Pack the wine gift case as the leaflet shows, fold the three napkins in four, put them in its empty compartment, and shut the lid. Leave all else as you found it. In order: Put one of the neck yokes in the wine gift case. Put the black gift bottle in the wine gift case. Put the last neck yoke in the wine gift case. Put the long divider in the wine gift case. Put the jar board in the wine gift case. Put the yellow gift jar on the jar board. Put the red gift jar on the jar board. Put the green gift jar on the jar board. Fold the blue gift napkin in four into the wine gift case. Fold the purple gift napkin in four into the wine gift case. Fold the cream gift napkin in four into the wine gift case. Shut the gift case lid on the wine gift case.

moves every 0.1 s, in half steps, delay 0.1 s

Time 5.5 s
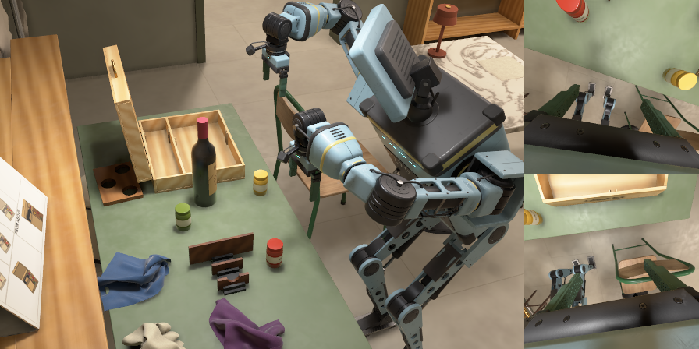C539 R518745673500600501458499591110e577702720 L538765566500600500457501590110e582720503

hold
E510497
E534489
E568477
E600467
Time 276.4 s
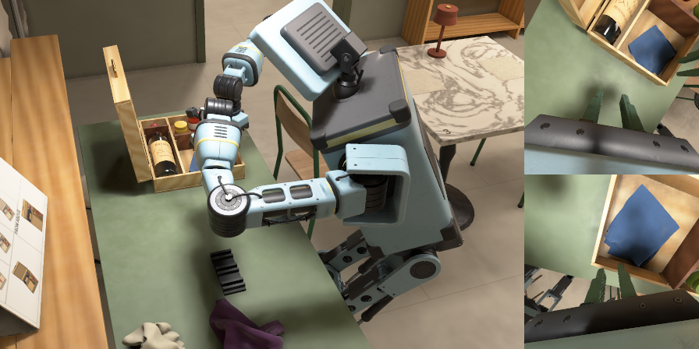C539 R485774628506600501431504572022e518705693 L468757581481595524580500560031e488723494

R497506499504534500500
R498506501503534501500
R498508501503534501500e498496497
R500510500504534500500e497494495
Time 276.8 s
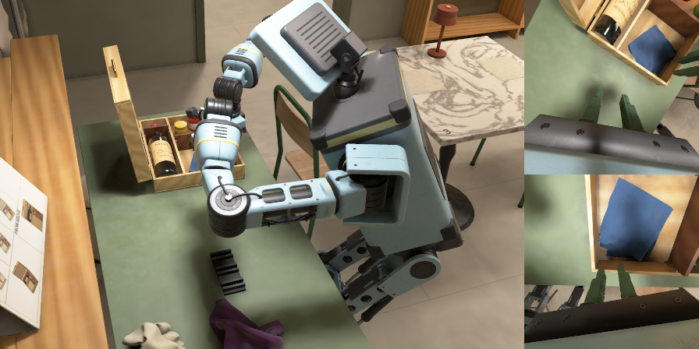C539 R485776628506600502452501588022e517705693 L468756581481595524580500560031e488723493

R500514500504534500500e495502496
R503524501502532499500e497512499
R503532501500532500500e498512501
R504548500499526498500e496520500
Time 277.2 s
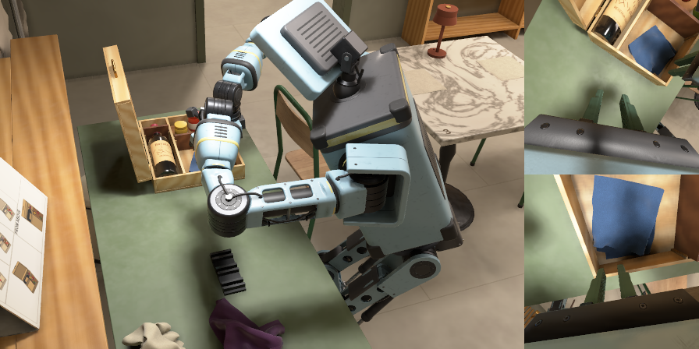C539 R485781628507600502476500597022e517707692 L468757581481595524580500560031e488723493

R502550499500518500500
R502550499
R502542499
R503536501500500500500
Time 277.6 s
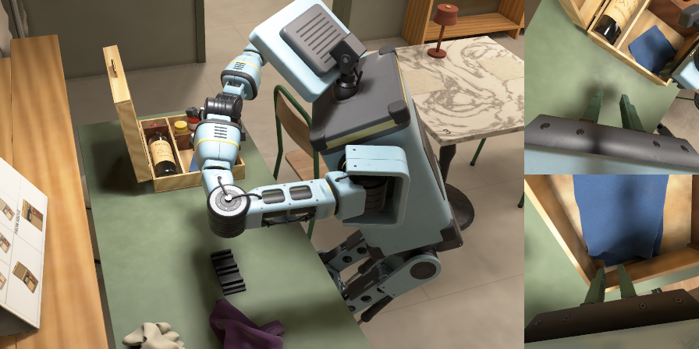C539 R486792627507600501484500599022e515712691 L468756581481595524580500560031e488724494

R502526499
R502514499
hold
hold
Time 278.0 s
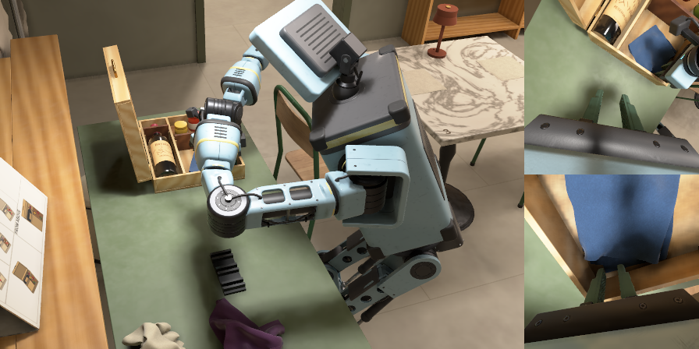C539 R486795627507600501484500599022e515714691 L468757581481595524580500560031e488724494

R500502500
R500504500
R500508500
R500512500
R502510499
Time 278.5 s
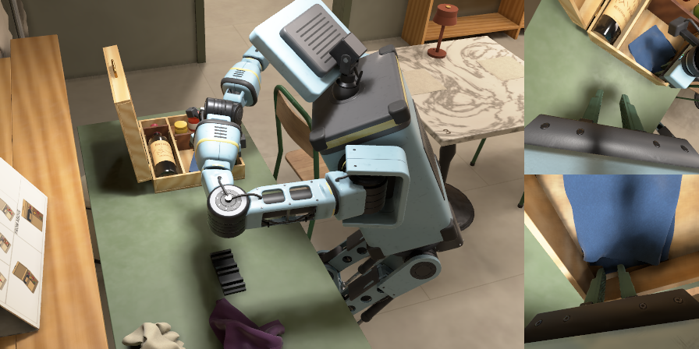C539 R486797628507600501484500599022e514715691 L468757581481595524580500560031e488724494

R500506500
hold
hold
R500504500499500498492
hold
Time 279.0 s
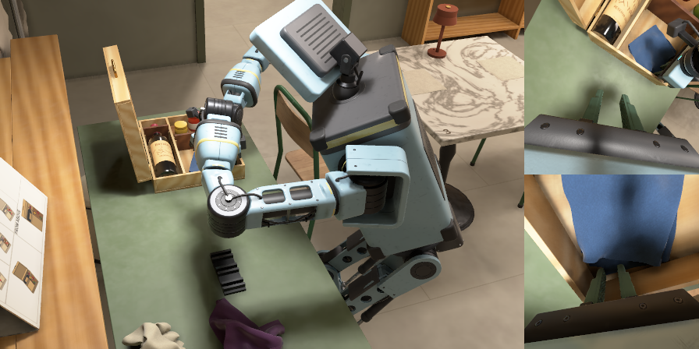C539 R486797628507600502484500599014e514715691 L468757581481595524580500560031e488724494

hold
hold
R502504499500500500495
hold
R503504501
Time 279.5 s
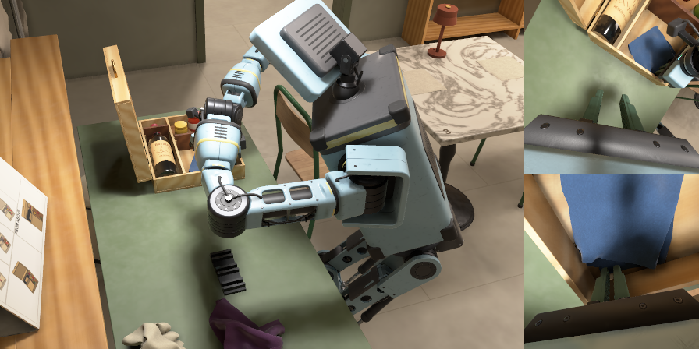C539 R486797628507600502484499599009e514715691 L468757581481595524580500560031e488724494

R503504501497500499495
hold
R502504499500500500500
hold
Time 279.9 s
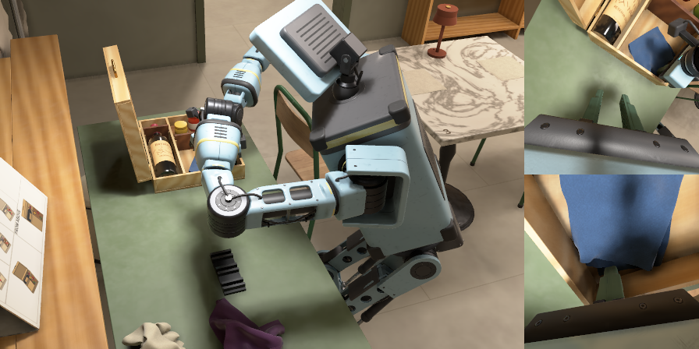C539 R486797628506600501484500599000e515715691 L468757581481595524580500560031e488724494

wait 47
R503504501
hold
hold
R503498501
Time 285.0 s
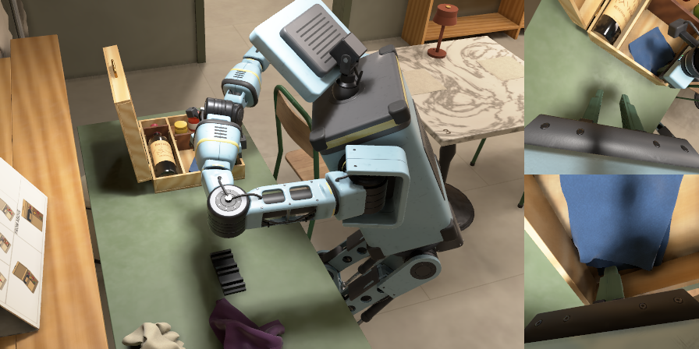C539 R486797628506600501484500599000e515715691 L468757581481595524580500560031e488724494

R500492500
R496484500e502488499
R494476501e502482499
R493476500
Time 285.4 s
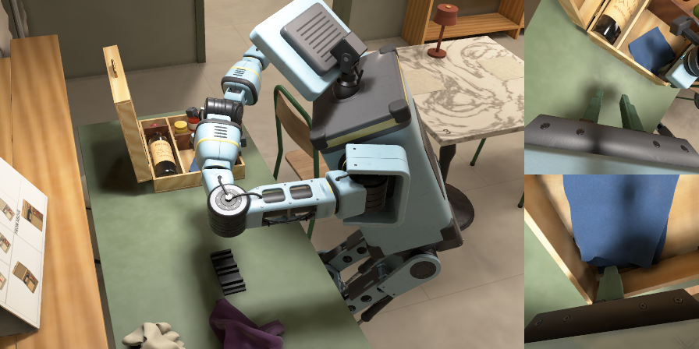C539 R485794628506600501484500599000e515713691 L468756581481595525580501560031e488723494

R494480501
R489476502
R491482501
R493488500
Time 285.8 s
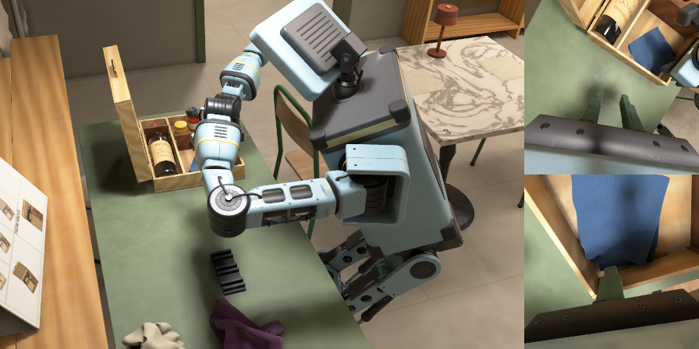C539 R484789628507600501484500599000e515711691 L468756581481595524580500560031e488723494

R496492500
R498496501
hold
hold
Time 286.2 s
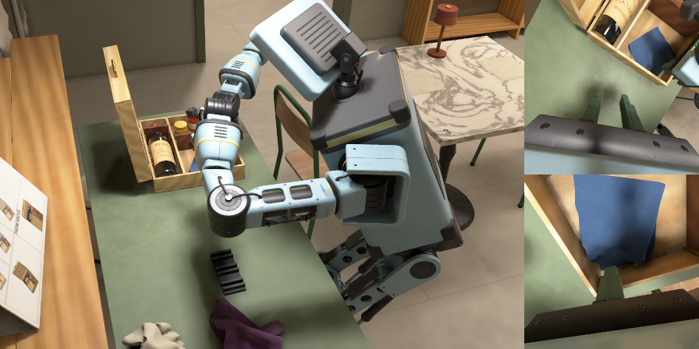C539 R483788628507600501484500599000e515710691 L468757581481595524580500560031e488723494

R489502497498498501509
R477502492499496503525
R468506488499494505500
R462508485500492507520
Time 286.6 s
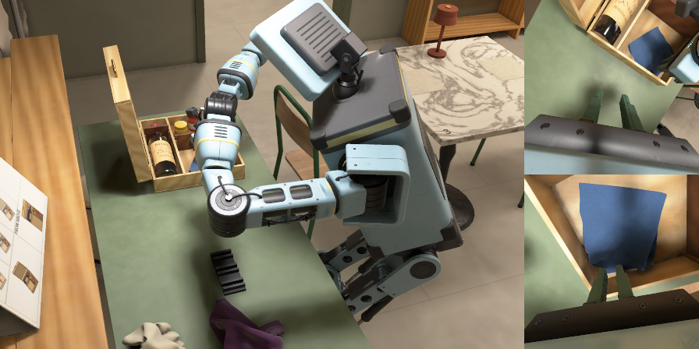C539 R479789627504600500481500598025e514711690 L468757581481595524580500560031e488723494

R463514487500494507500
R465520488500494507500e485504478
R477528492
R488530495
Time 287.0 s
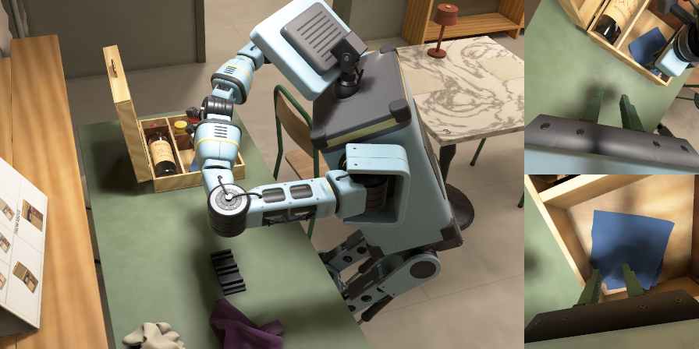C539 R472793624500600501477500597036e511713685 L468756581481595525580501560031e488723493

R495528499498500501500
R497518499
hold
hold
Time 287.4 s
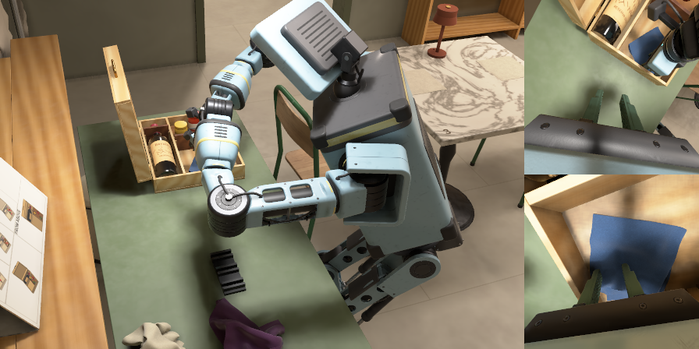C539 R471797624500600500477500597036e510715685 L468757581481595524580500560031e488723493

hold
R500504500
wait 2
R498504501500500500492
R498504501500500500490
R499504503500500500490
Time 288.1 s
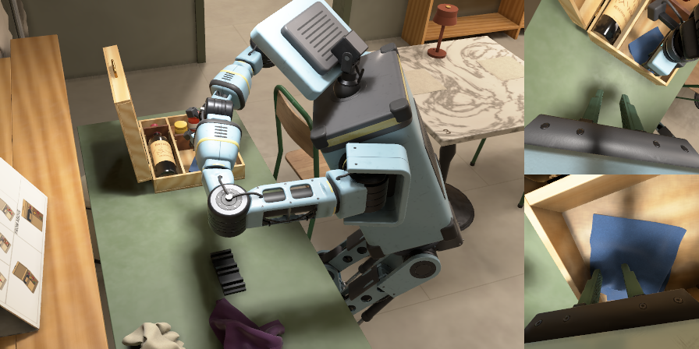C539 R471797624500600500477500597027e510715685 L468757581481595524580500560031e488723493

R499504503500500500490
R499504503
R499504505500500500493
hold
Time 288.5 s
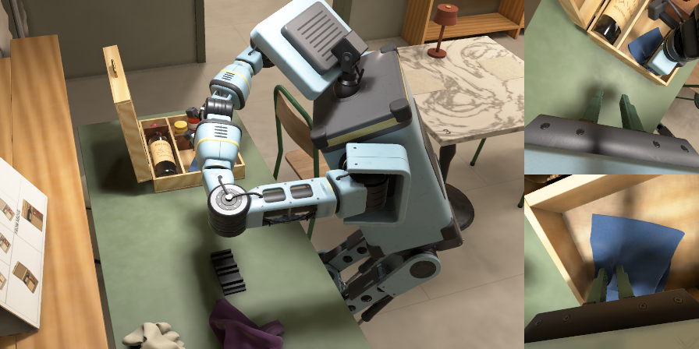C539 R471797624500600500477500597010e510716685 L468757581481595524580500560031e488723493

R500504504500502500495
R500504504500502500495
R499504505502500499500
hold
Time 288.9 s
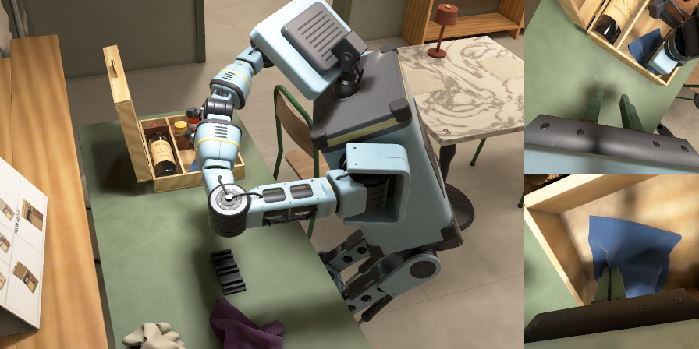C539 R470797625500600500477500597002e510716685 L468757581481595524580500560031e488723493

hold
R499504503500500500500
hold
hold
R499504503
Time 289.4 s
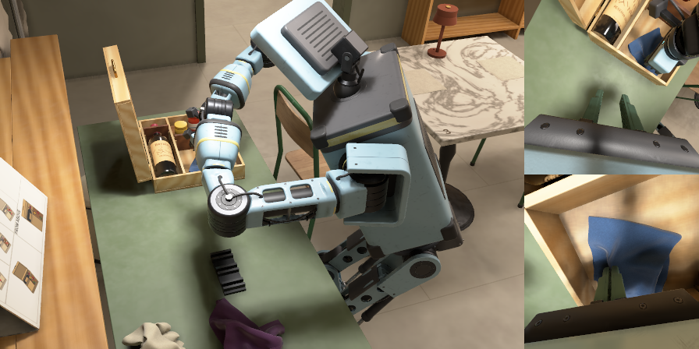C539 R470797625500600500477500597002e510716685 L468757581481595524580500560031e488723493

R499502503
R499486503500498500500 L500500493503500501500
R501466502500496500500 L501500486505502501500
R501442497500492500500 L503500477507504505500
R502426496500490500500e506460503 L505500472508504507500
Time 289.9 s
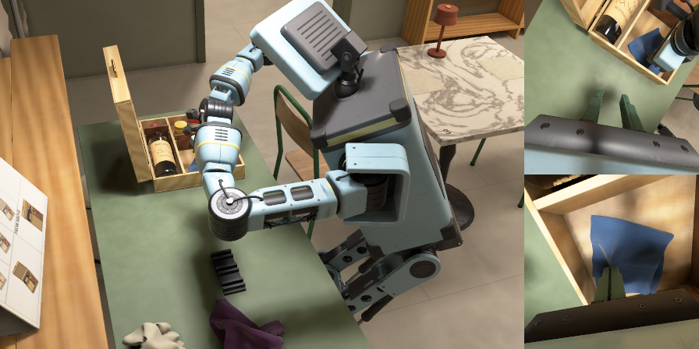C539 R470790625500600500474500597002e511713687 L468757579480594528580500559031e489724489

R501416495500490500500e505452501 L504498467510504506500
R501416495502490499500 L504498467510504506500
R500420493501482502500 L504498467510504506500
R499430491500474504500 L504500467510506506500
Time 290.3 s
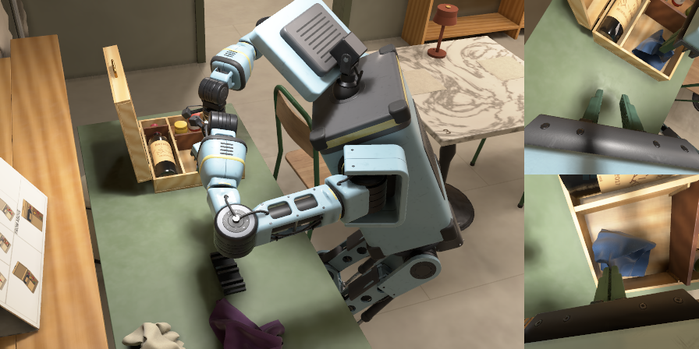C539 R471772624499600500464500593002e513703687 L469756571476590536582499557031e493727478

R499434491500472507500 L505500465510506506500
R500436488501470509500e509466499 L505500465511504507500e534506446
R500436488501468509500e511464498 L504498467511504507500
R501434486501468509500 L504498467510504506500
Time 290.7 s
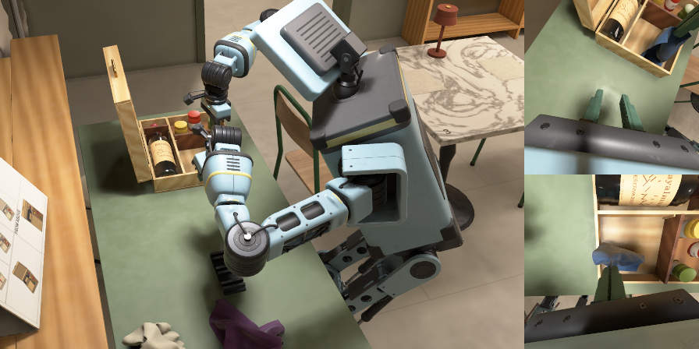C539 R471757622493600499444497583002e515696687 L470756564473586544584499554031e500729467

R501436486501470509500 L504500467510506506500
R499436487501470509500 L504498467510506506500
R500436484500468507500 L505498465510504506500
R500440479500468507500 L506500467510504506500
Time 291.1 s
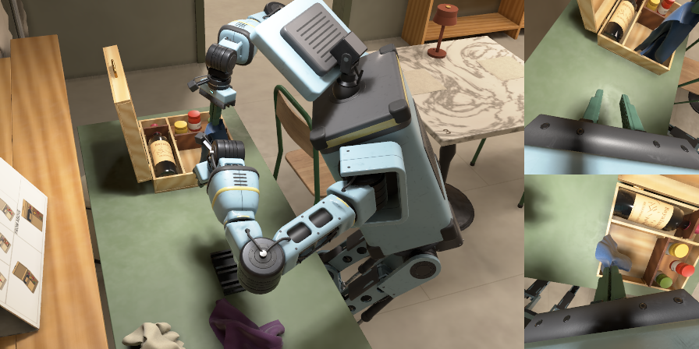C539 R471743618487599497426492567002e517691686 L471756556471581552586498550031e509731457

R497446474501470509500e500476484 L504500467513504506500
R495450468503470510500e498470476 L503500466513504506500
R497456463506470510500 L505498465510504506500
R495462459509472511500 L505498465510506506500
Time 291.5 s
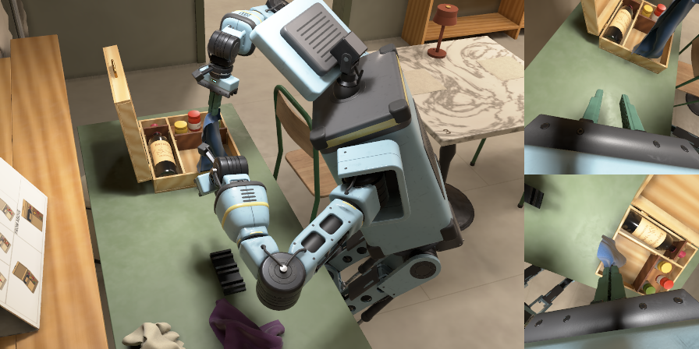C539 R470732611481598496413485548002e516686681 L472755549469574560588498547031e520732447

R490468455509472511500 L504498467510506506500
R490472450510472513500 L504498467511504507500
R491472448510472513500 L505498465511504507500
R492472447509470511500 L507498464510504506500
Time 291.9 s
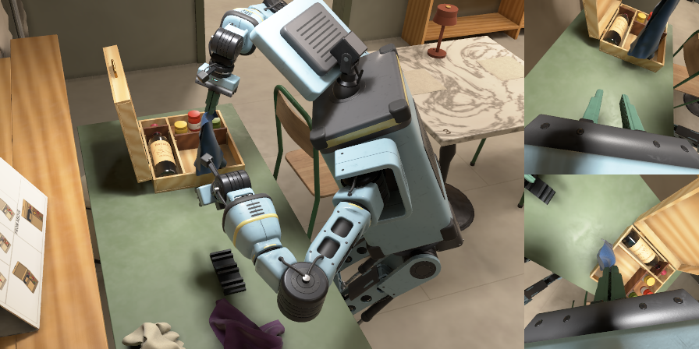C539 R468725601473596498407475527002e513682672 L473755542468567567590499544031e531730440

R492472447509470511500e492480454 L506498467510506506500
R491474448510472513500e495478455 L505498469510506506500
R491476452509476511500e496484461 L504498470510504506500
R493480460505480509500e497488467 L504498475507504505500
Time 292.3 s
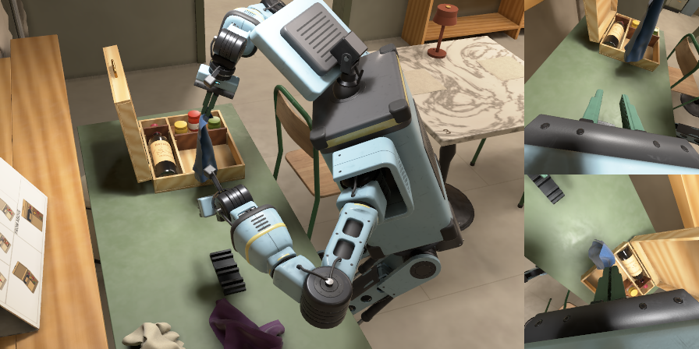C539 R466719589466594499406466504002e511678662 L474754534468560573591500540031e541727435

R496486470504484507500 L503500482506502503500
R498490480503488505500 L502498487504502502500
R498494489 L500500493
hold
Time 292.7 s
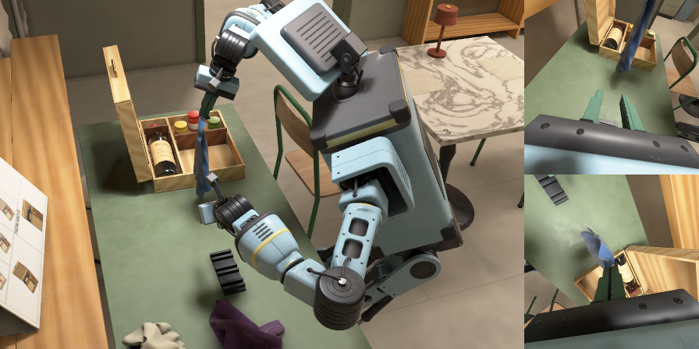C539 R466717584463593498407463495002e511676658 L475754531468558575592500539031e545725434

hold
L500500500
hold
B500500501
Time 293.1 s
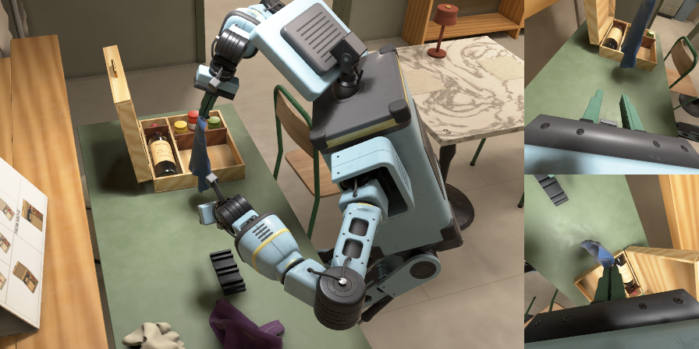C539 R466716584463593498407463495002e511676658 L475754531468558575592500539031e545725434

B502495509
B505487523
B508480538
B511474548
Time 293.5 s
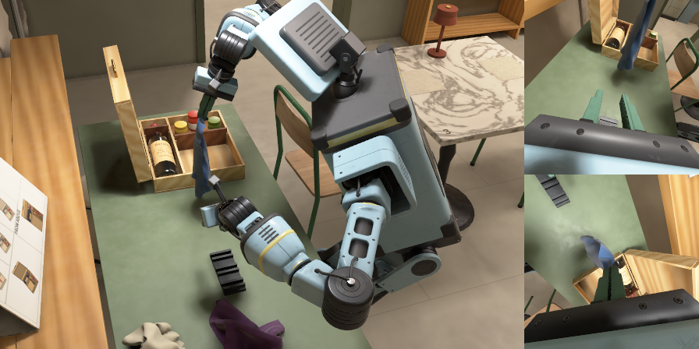C539 R464716581463593496408463489002e504676657 L476754529463558573589500545031e553725436

B512472552
B511473551
B510477544
B507483531
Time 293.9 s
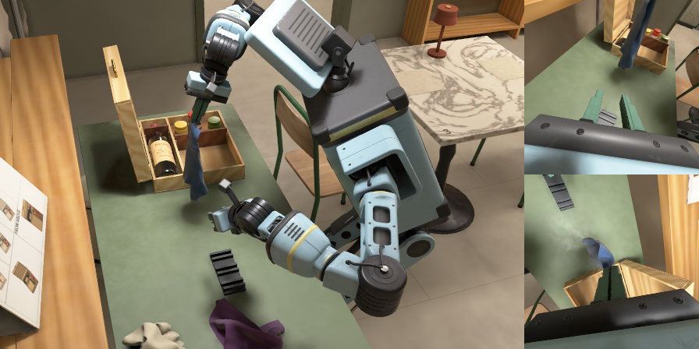C539 R460717574464593490411463476002e489676655 L480754524453558567582500558031e570725444

B503492515
hold
hold
hold
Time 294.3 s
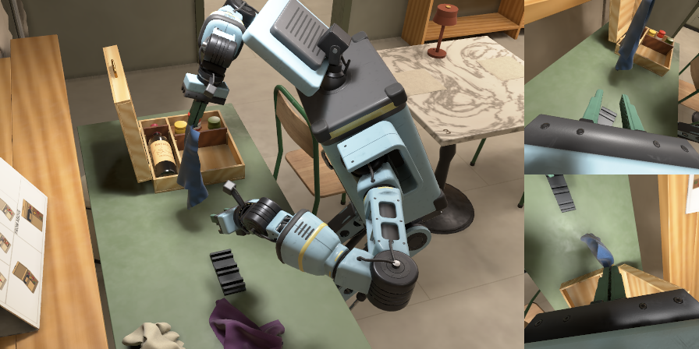C539 R460716572464593489411463473002e486677655 L481754523451558565580500560031e573725445

hold
hold
hold
hold
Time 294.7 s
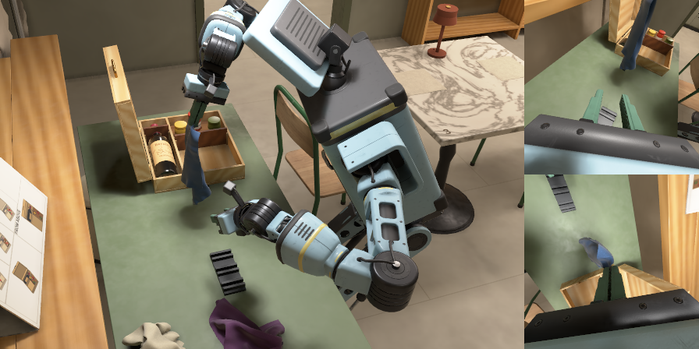C539 R459717573464593489411463473002e486677655 L481754523451558565580500560031e573725445

hold
E504501
E522501
E546500
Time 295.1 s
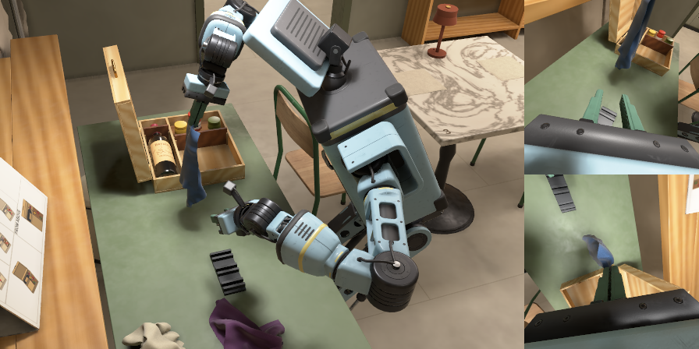C539 R459717573464593489411463473002e486677655 L481754523451558565580500560031e573725445

E560500
E553500
hold
hold
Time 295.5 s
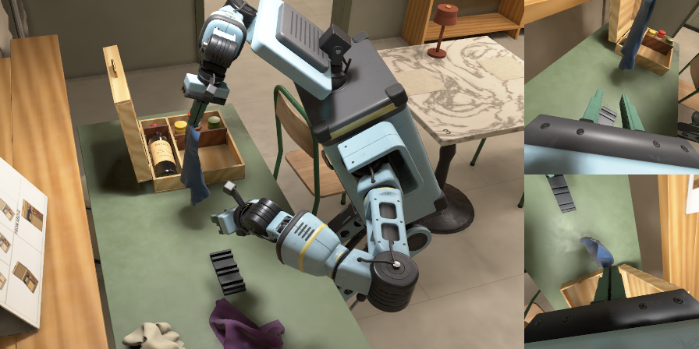C539 R459717573464593489411463473002e486677655 L481754523451558565580500560031e573725445

hold
hold
hold
hold
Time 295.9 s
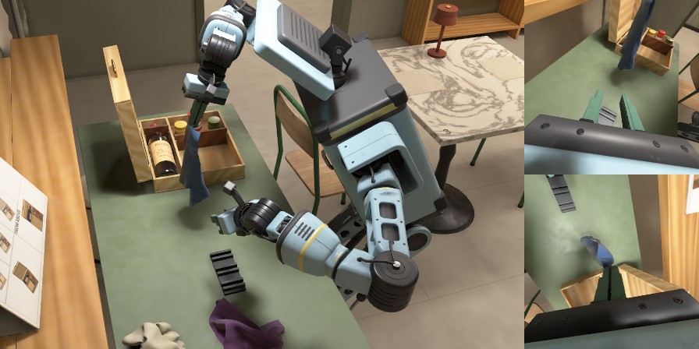C539 R459717573464593489411463473002e486677655 L481754523451558565580500560031e573725445

hold
hold
hold
hold
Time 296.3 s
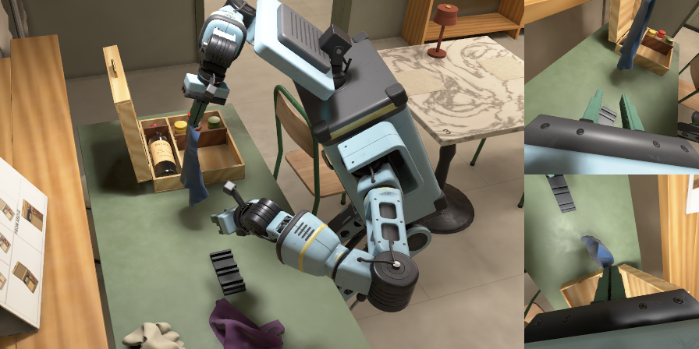C539 R459717573464593489411463473002e486677655 L481754523451558565580500560031e573725445

hold
hold
hold
L496498516500494500500
L490498534502488502500
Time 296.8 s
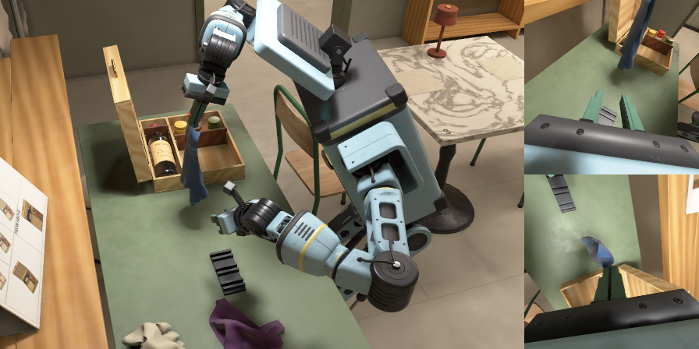C539 R459716573464593489411463473002e486676655 L481754523451558565580500561031e572726446

L487496550504484504500
L483492562504480504503
L483492570504478504500
L481492570504476506500
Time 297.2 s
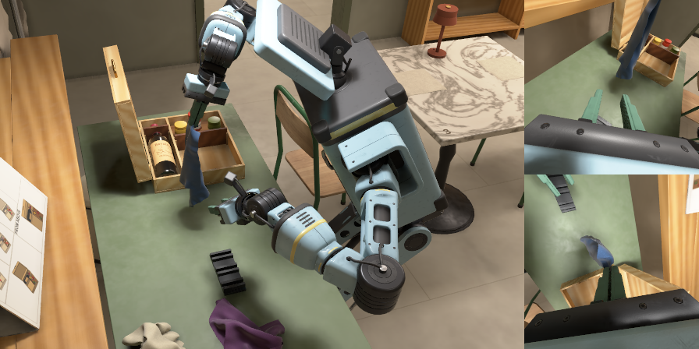C539 R459716573464593489411463473002e486676655 L478753536441555559571500570034e561732447

L483492562504478506500
L485492552504480504500
L487494540504486502500
L488496528504490502500
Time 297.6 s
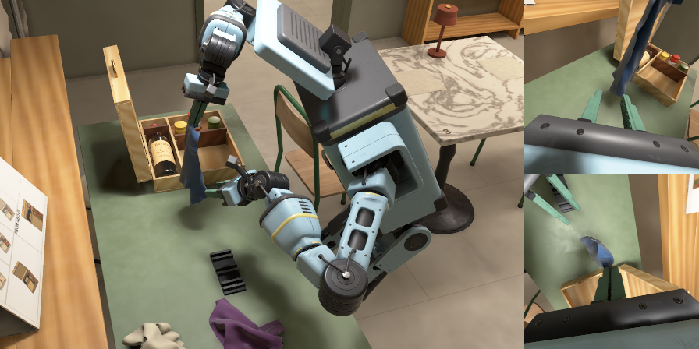C539 R459717573464593489411463473002e486676655 L475751549431551551560500580034e546741454

L494498514
hold
hold
hold
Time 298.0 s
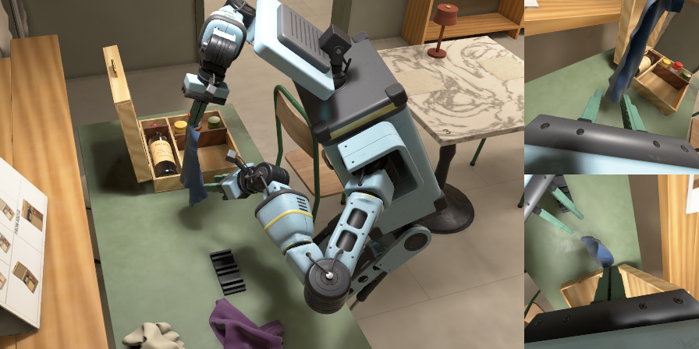C539 R459716573464593489411463473002e486676655 L474751551429550550557500582034e543742456

hold
L496504502502502506500
L494508504506502510500
L494512506510502514500
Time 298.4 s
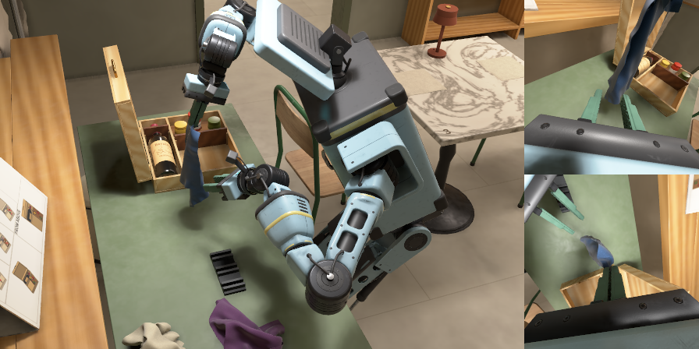C539 R459717573464593489411463473002e486677655 L473752552428546551558500582034e544744455

L494512506514504520497
L492514508516504522500
L490514508516504522500
L488514510516506522500
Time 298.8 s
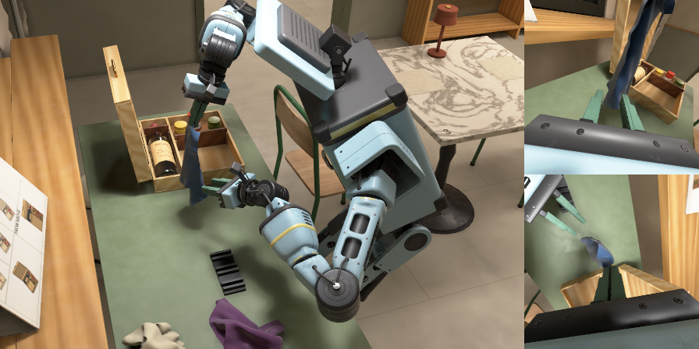C539 R459716573464593489411463473002e486677655 L471755554424529558560499580031e551752456

L486514510514504522500e522540512
L482514514510502516500
L476512518506502508497
L472508520
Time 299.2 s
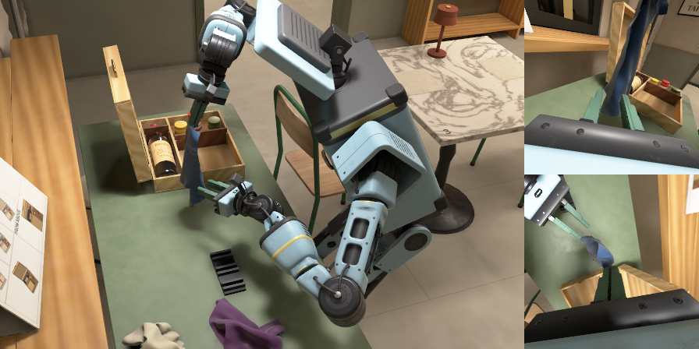C539 R459716573464593489411463473002e486676655 L467757557423515562562500578030e552760459

L474506520
L480504516
L486502510
L492500504
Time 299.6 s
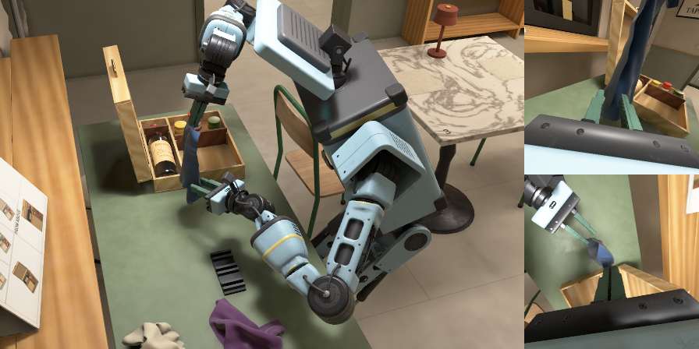C539 R459717573464593489411463473002e486676655 L463758561423514562563500578028e547762463

hold
hold
hold
hold
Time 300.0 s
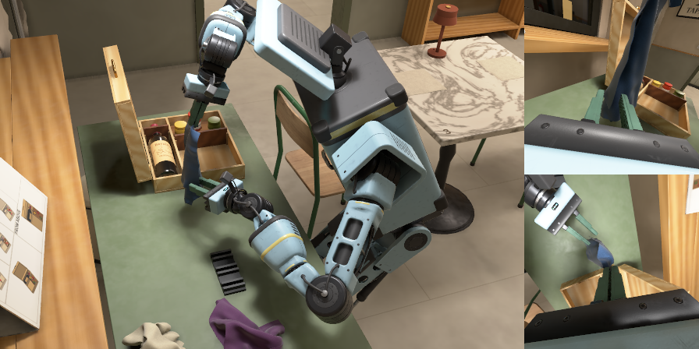C539 R459717573464593489411463473002e486676655 L462758561423514562562500578028e547762463

hold
hold
hold
hold
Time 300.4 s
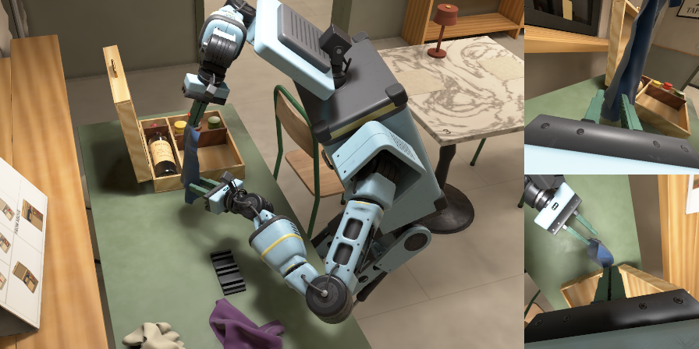C539 R459717573464593489411463473002e486676655 L462758561423514562562500578028e547762463

hold
hold
hold
hold
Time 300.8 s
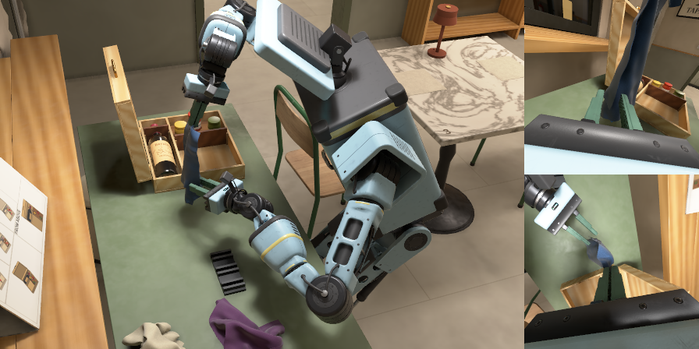C539 R459717573464593489411463473002e486676655 L462758561423515562562500578028e547762463

L500500500500500502490
L502500498500500502481
L502500496
L500500496500500500495
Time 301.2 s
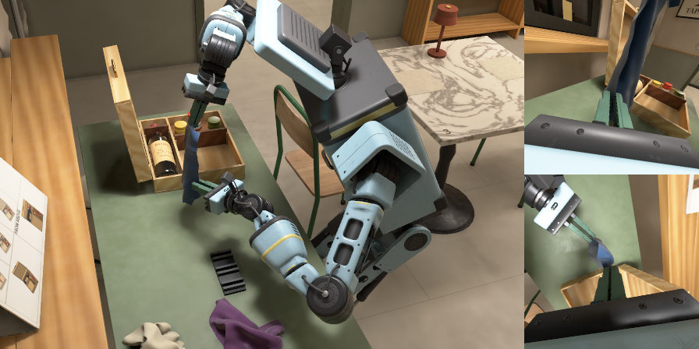C539 R459717573464593489411463473002e486676655 L463758560423514562562500578008e548762463

L500500498
L500500498
L500498498
hold
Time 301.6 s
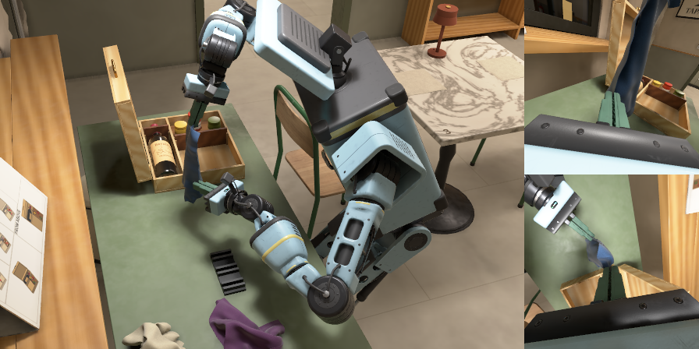C539 R459717573464593489411463473002e486676655 L463758560423514562562500578002e548762462

L500498500
hold
hold
hold
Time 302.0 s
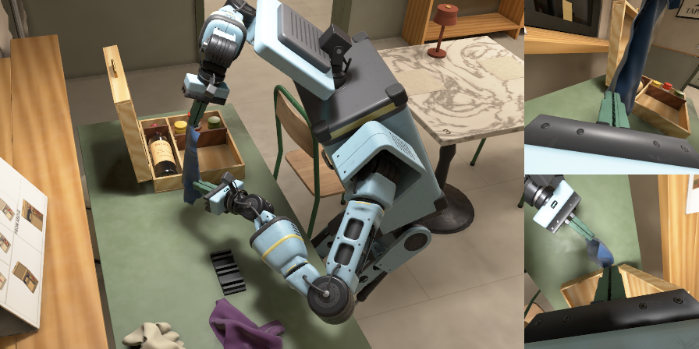C539 R459717573464593489411463473002e486676655 L463758560423514562562500578002e548762462

hold
hold
hold
hold
